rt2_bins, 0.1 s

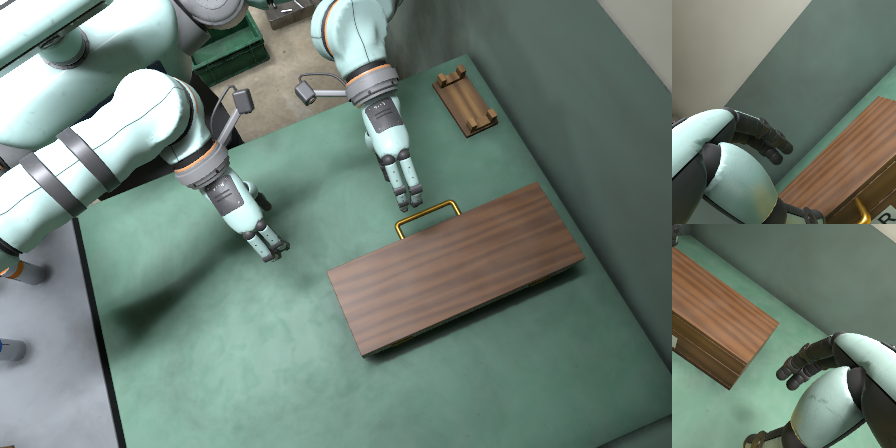R 524 51 133, 13 21 -97, 94 -35 5, 52, tips 12 7 105, 18 71 105, 4 72 105. L 606 202 151, 46 -15 -88, -82 29 -48, 52, tips 13 -7 104, 20 -72 105, 5 -72 105. Base. Camera 764 22 700, -30 15 -94, 67 74 -10

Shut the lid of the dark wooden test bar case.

1 128 128 128 128 128 128 89 128 128 128 128 128 128 128 128 128 128 128 128 128 128 128 89 128 128 128 128 128 128 128 128 128 128 128 128
